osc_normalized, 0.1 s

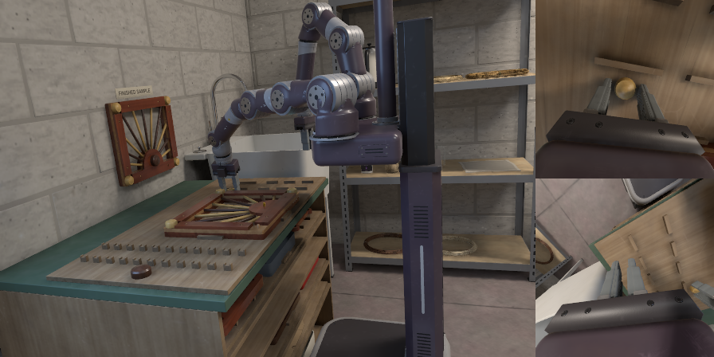R 284 -329 155, -1 0 -100, 29 96 0, 14. L 561 -159 29, 4 -27 -96, -100 -2 -4, 47. Base. Camera -188 1314 435, 36 -91 -22, -93 -35 -10

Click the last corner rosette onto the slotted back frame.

[0.000, 0.000, 0.000, 0.000, 0.000, 0.000, 0.69, 0.000, 0.000, 0.000, 0.000, 0.000, 0.000, 0.86, 0.000, 0.000, 0.000]
